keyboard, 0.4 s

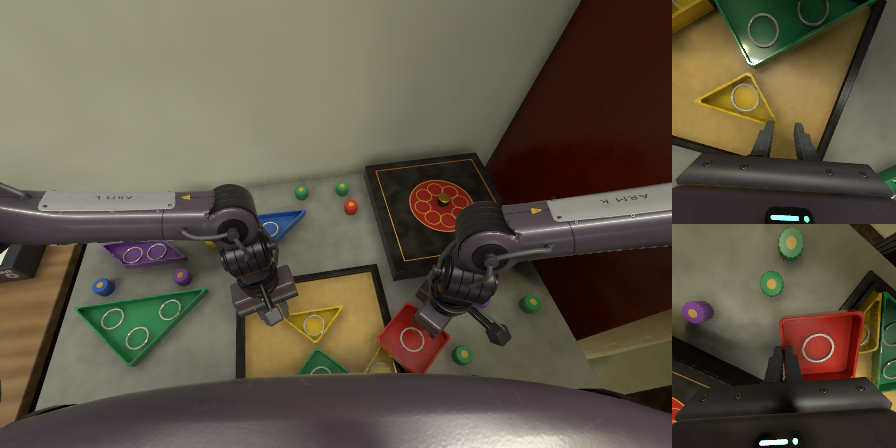R 186 618 175, 0 100 0, -69 0 -73, 3. L -125 637 189, 8 98 -18, -92 0 -38, 28. Base. Camera 1498, 0 84 55, 100 0 0

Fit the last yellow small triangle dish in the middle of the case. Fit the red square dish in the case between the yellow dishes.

R> x3 L> a58 f1 w32 i3 e34
